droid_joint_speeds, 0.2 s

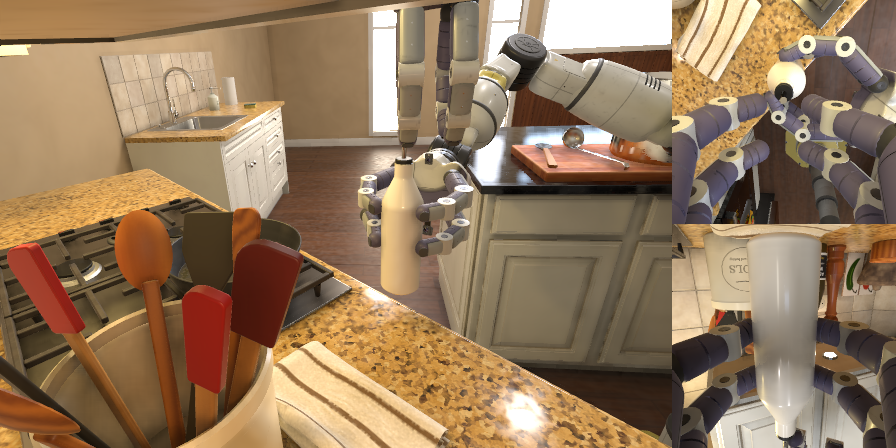R joints 116 15 -123 91 -85 -22 109, 824 232 174, 33 94 -5, -94 33 0, 50, tips 30 -37 233, 29 39 233, -29 38 233, -29 -36 233. L joints 135 10 -122 47 133 -108 120, 790 222 323, -1 7 -100, 0 -100 -7, 36, tips 29 31 234, 29 -31 235, -29 -30 234, -29 30 234. Torso joints 473. Camera 847 767 427, 13 -90 -42, -99 -12 -4

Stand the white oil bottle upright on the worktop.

[0.00, 0.00, 0.00, 0.00, 0.00, 0.00, 0.00, 0.83, 0.000, 0.000, 0.000, 0.000, 0.000, 0.000, 0.000, 0.000, 0.000, 0.000, 0.000, 0.000, -0.01, -0.14, 0.06, -0.39, -0.05, -0.24, -0.15, 0.82, 0.000, 0.000, 0.000, 0.000, 0.000, 0.000, 0.000, -0.005, 0.003, 0.000, 0.000, 0.000, 0.000]
